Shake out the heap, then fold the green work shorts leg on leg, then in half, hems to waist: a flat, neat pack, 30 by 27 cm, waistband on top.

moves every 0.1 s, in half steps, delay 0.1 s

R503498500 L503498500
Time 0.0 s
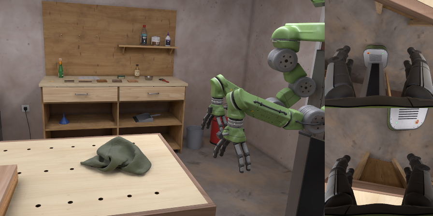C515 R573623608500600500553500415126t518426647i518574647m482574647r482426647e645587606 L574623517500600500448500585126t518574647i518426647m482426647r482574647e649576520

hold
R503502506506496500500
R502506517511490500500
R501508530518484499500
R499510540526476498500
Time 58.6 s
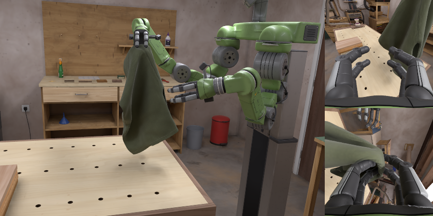C515 R478517557509535407503406465000t519497646i518514648m482512648r482495646e525551628 L513554507409528531532501595044t518530647i518470646m482470646r482530646e606581539

hold
hold
hold
hold
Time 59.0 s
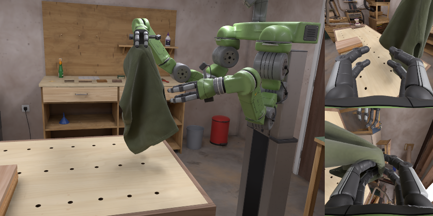C515 R478517557509535407503406465000t519497646i518514648m482512648r482495646e525551628 L513554507409528531532501595044t518530647i518470646m482470646r482530646e606581539

hold
hold
hold
hold
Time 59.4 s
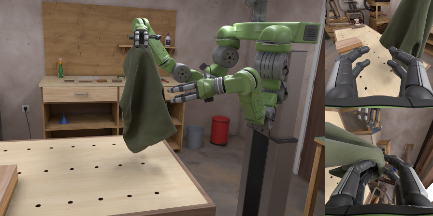C515 R478517557509535407503406465000t519497646i518514648m482512648r482495646e525551628 L513554507409528531532501595044t518530647i518470646m482470646r482530646e606581539

hold
hold
hold
hold
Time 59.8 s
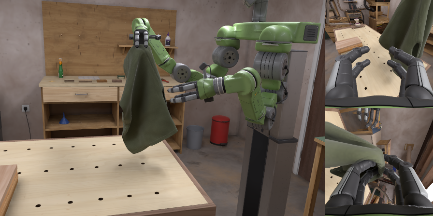C515 R478517557509535407503406465000t519497646i518514648m482512648r482495646e525551628 L513554507409528531532501595044t518530647i518470646m482470646r482530646e606581539

hold
hold
hold
hold
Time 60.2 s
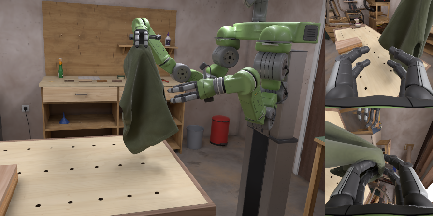C515 R478517557509535407503406465000t519497646i518514648m482512648r482495646e525551628 L513554507409528531532501595044t518530647i518470646m482470646r482530646e606581539

hold
hold
hold
hold
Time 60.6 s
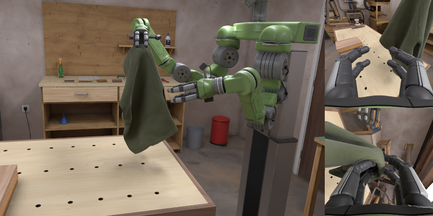C515 R478517557509535407503406465000t519497646i518514648m482512648r482495646e525551628 L513554507409528531532501595044t518530647i518470646m482470646r482530646e606581539

hold
hold
hold
hold
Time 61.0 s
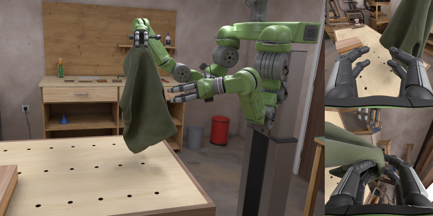C515 R478517557509535407503406465000t519497646i518514648m482512648r482495646e525551628 L513554507409528531532501595044t518530647i518470646m482470646r482530646e606581539

hold
hold
hold
hold
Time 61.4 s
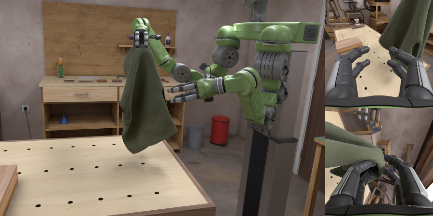C515 R478517557509535407503406465000t519497646i518514648m482512648r482495646e525551628 L513554507409528531532501595044t518530647i518470646m482470646r482530646e606581539

hold
hold
hold
hold
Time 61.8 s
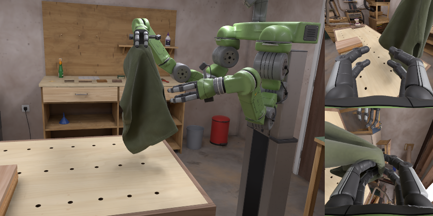C515 R478517557509535407503406465000t519497646i518514648m482512648r482495646e525551628 L513554507409528531532501595044t518530647i518470646m482470646r482530646e606581539

hold
hold
hold
hold
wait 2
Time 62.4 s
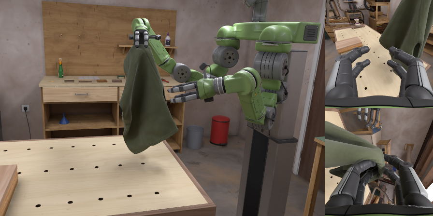C515 R478517557509535407503406465000t519497646i518514648m482512648r482495646e525551628 L513554507409528531532501595044t518530647i518470646m482470646r482530646e606581539

hold
R499496501500504500500
R496494501500508500500
R493494498500512500500
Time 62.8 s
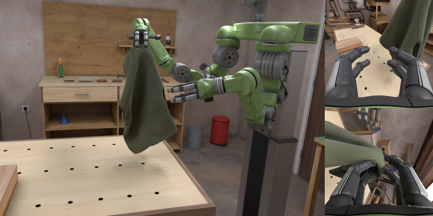C515 R478517557508535407503406465000t519497646i518514648m482512648r482495646e525551628 L513554507409528531532501595044t518530647i518470646m482470646r482530646e606581539

R490496498499516501500
R487496498499518501500
R487496498499520499500
R486494497499520499500
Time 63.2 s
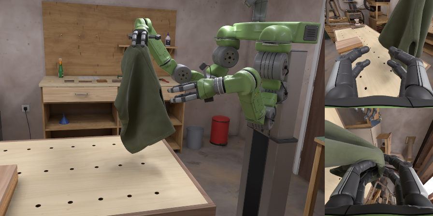C515 R474517557498535406500406465000t519497646i518514648m482512648r482495646e526552628 L513554507409528531532501595044t518530647i518470646m482470646r482530646e606581539

R487496495499520501500
R489496497499520501500
R487496498500520500500
R487494498500520500500
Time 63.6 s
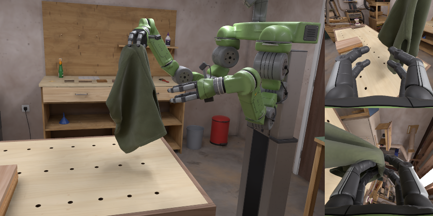C515 R471517556484534407495406466000t519497646i518514648m482512648r482495646e528555627 L513554507409528531532501595044t518530647i518470646m482470646r482530646e606581539

R489494497499520501500
R489496497499520501500
R490496498499520499500
R490494498499520499500
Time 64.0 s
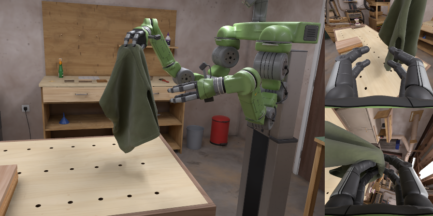C515 R467517555471535411490406467000t519497646i518514648m482512648r482495646e530556625 L513554507409528531532501595044t518530647i518470646m482470646r482530646e606581539

R492494497499520501500
R492496497499520501500
R492496497500520500500
R492494497500520500500
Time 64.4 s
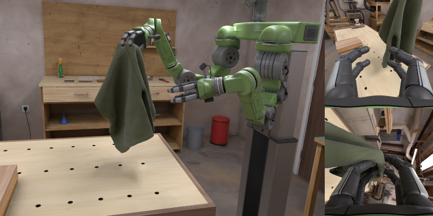C515 R464517554459534415485406469000t519497646i518514648m482512648r482495646e532558623 L513554507409528531532501595044t518530647i518470646m482470646r482530646e606581539

R493494498499520501500
R494496497497520500500
R494496497499520499500
R494494497500520500500
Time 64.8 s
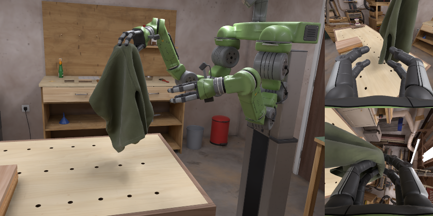C515 R461517553448534422481406472000t518497646i518514649m482512648r482495646e534559619 L513554507409528531532501595044t518530647i518470646m482470646r482530646e606581539

R494494497499520501500
R496496498499520501500
R496496498499520501500
R494494497499520501500
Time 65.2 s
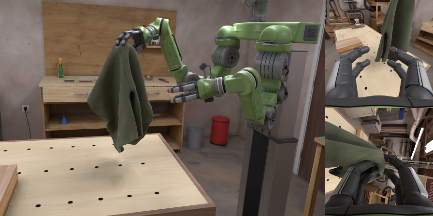C515 R459517552436534432477406475000t518497646i518514649m482512648r482495646e536560615 L513554507409528531532501595044t518530647i518470646m482470646r482530646e606581539

R494494497500520500500
R496494498500520500500
R496496498497522500500
R494496497497520500500
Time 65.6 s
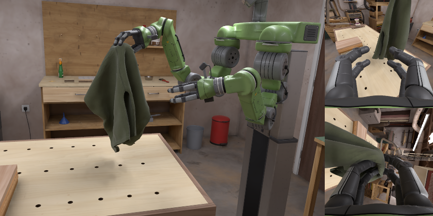C515 R457517552428535440474406477000t518497646i518514649m482512648r482495646e538559612 L513554507409528531532501595044t518530647i518470646m482470646r482530646e606581539

R496496496500520500500
R496494498500520500500
R496494498499520501500
R496496498499520501500
